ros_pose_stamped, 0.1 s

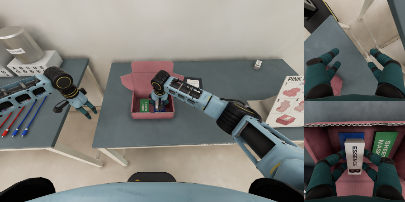R 532 -38 869, 17 0 -99, -1 100 -1, 31, tips 18 -23 130, 19 24 131, -19 24 131, -19 -23 132. L 435 332 936, 0 0 -100, 56 83 0, 70, tips 19 43 131, 19 -43 131, -19 -43 131, -19 43 131. Base. Head 0 55. Camera 126 2 1462, 57 0 -82, 0 -100 0
right_pose: {position: {x: 0.5318, y: -0.0379, z: 0.8686}, orientation: {x: -0.007, y: 0.996, z: -0.003, w: 0.085}}
right_gripper: {position: 0.0307}
right_thumb: {thumb_x: 0.0185, thumb_y: -0.0226, thumb_z: 0.1305}
right_index: {index_x: 0.0186, index_y: 0.0243, index_z: 0.1307}
right_middle: {middle_x: -0.0186, middle_y: 0.0240, middle_z: 0.1312}
right_ring: {ring_x: -0.0186, ring_y: -0.0226, ring_z: 0.1315}
left_pose: {position: {x: 0.4349, y: 0.3317, z: 0.9359}, orientation: {x: -0.294, y: -0.956, z: 0.000, w: 0.001}}
left_gripper: {position: 0.0703}
left_thumb: {thumb_x: 0.0187, thumb_y: 0.0434, thumb_z: 0.1310}
left_index: {index_x: 0.0186, index_y: -0.0431, index_z: 0.1311}
left_middle: {middle_x: -0.0186, middle_y: -0.0431, middle_z: 0.1313}
left_ring: {ring_x: -0.0186, ring_y: 0.0430, ring_z: 0.1311}
base: {forward: 0.0000, left: 0.0000, turn_left: 0.000}
head: {pan: 0.001, tilt: 0.960}

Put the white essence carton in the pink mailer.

right_pose: {position: {x: 0.5319, y: -0.0390, z: 0.8299}, orientation: {x: -0.008, y: 0.996, z: -0.002, w: 0.088}}
right_gripper: {position: 0.0162}
right_thumb: {thumb_x: 0.0185, thumb_y: -0.0149, thumb_z: 0.1282}
right_index: {index_x: 0.0186, index_y: 0.0115, index_z: 0.1273}
right_middle: {middle_x: -0.0186, middle_y: 0.0090, middle_z: 0.1266}
right_ring: {ring_x: -0.0186, ring_y: -0.0077, ring_z: 0.1268}
left_gripper: {position: 0.0709}
left_middle: {middle_x: -0.0186, middle_y: -0.0437, middle_z: 0.1313}
left_ring: {ring_x: -0.0186, ring_y: 0.0439, ring_z: 0.1310}
head: {pan: 0.003, tilt: 0.959}
